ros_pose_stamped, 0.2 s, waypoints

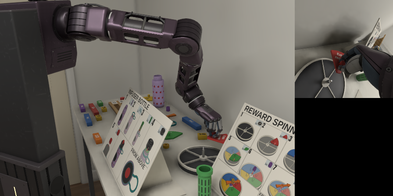R 318 -499 125, 0 -7 -100, -22 -97 6, 5, tips 13 30 104, 20 49 105, 5 47 105, -9 36 48, -18 35 44. Base. Camera -650 -772 596, 83 46 -31, 47 -88 -5
pose: {position: {x: 0.3181, y: -0.4989, z: 0.1252}, orientation: {x: 0.993, y: -0.110, z: 0.004, w: 0.033}}
gripper: {position: 0.0052}
thumb: {thumb_x: 0.0127, thumb_y: 0.0301, thumb_z: 0.1042}
index: {index_x: 0.0201, index_y: 0.0492, index_z: 0.1052}
middle: {middle_x: 0.0052, middle_y: 0.0466, middle_z: 0.1046}
ring: {ring_x: -0.0086, ring_y: 0.0356, ring_z: 0.0480}
little: {little_x: -0.0180, little_y: 0.0348, little_z: 0.0441}
base: {forward: 0.0000, left: 0.0000, turn_left: 0.000}

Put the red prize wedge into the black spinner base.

pose: {position: {x: 0.3183, y: -0.4989, z: 0.0995}, orientation: {x: 0.993, y: -0.110, z: 0.004, w: 0.032}}
gripper: {position: 0.0000}
thumb: {thumb_x: 0.0139, thumb_y: 0.0369, thumb_z: 0.1024}
index: {index_x: 0.0189, index_y: 0.0436, index_z: 0.1032}
middle: {middle_x: 0.0052, middle_y: 0.0455, middle_z: 0.1042}
ring: {ring_x: -0.0087, ring_y: 0.0357, ring_z: 0.0476}
little: {little_x: -0.0179, little_y: 0.0348, little_z: 0.0436}
base: {forward: 0.0000, left: 0.0002, turn_left: 0.000}
